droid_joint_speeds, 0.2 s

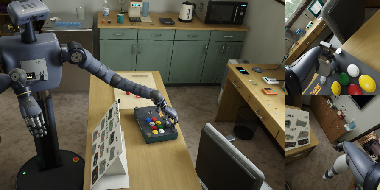R joints 85 29 -70 116 59 -94 65, 499 -34 352, 0 0 -100, 97 26 0, 96, tips 15 -12 123, 21 106 124, 4 106 125, -13 107 122, -28 104 102. L joints -4 46 27 77 21 -66 37, 402 710 68, 0 -1 -100, -47 -88 0, 21, tips 15 -29 124, 24 -66 126, 6 -64 125, -10 -43 56, -22 -42 51. Torso joints 769. Base. Camera 1470 -32 1130, -74 38 -55, 41 91 7

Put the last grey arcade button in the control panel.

[0.00, 0.00, 0.00, 0.00, 0.00, 0.00, 0.00, 0.00, 0.000, 0.000, 0.000, 0.000, 0.000, 0.000, 0.000, 0.000, 0.000, 0.000, 0.000, 0.000, 0.000, 0.000, 0.000, 0.00, 0.01, 0.00, 0.01, 0.01, -0.01, 0.00, 0.80, -0.005, 0.060, 0.015, 0.005, -0.035, 0.010, 0.000, -0.025, 0.010, 0.000, 0.000, 0.000, 0.000, 0.000, 0.000, 0.000, 0.000, 0.000, 0.00]
